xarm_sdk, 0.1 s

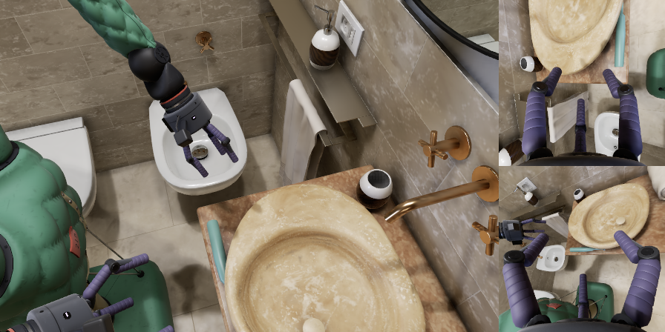R 360 -304 335, 81 32 -48, 39 -92 3, 102. L 524 -15 210, 38 -50 -78, -91 -37 -20, 72. Camera 446 -506 893, 16 55 -82, 96 -28 0
right.set_servo_cartesian([360.1, -304.5, 335.0, 176.1, -61.1, 26.2])
right.set_gripper_position(850)
left.set_servo_cartesian([523.8, -15.0, 210.0, -165.3, -36.4, -76.8])
left.set_gripper_position(596)

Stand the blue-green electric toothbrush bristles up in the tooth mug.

right.set_servo_cartesian([360.1, -304.5, 335.0, 176.1, -61.1, 26.3])
left.set_servo_cartesian([493.7, -47.1, 172.6, -159.7, -24.2, -82.7])
left.set_gripper_position(545)
